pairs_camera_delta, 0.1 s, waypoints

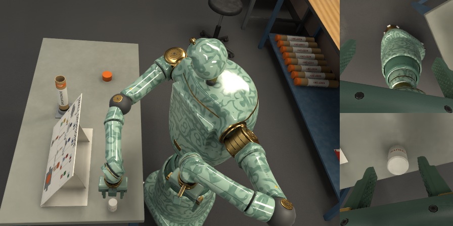R -237 344 1398, -13 65 75, 99 6 12, 60. L 39 300 1185, -14 64 75, -78 -55 32, 110. Base. Camera 1409, 15 -64 -76

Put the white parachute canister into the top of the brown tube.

R: position x=-3 y=+22 z=+8 | L: position x=+0 y=+0 z=+0 rotation rx=-0.3 ry=+0.3 rz=+0.2 | base forward=+0 left=+0 turn_left=+0.0
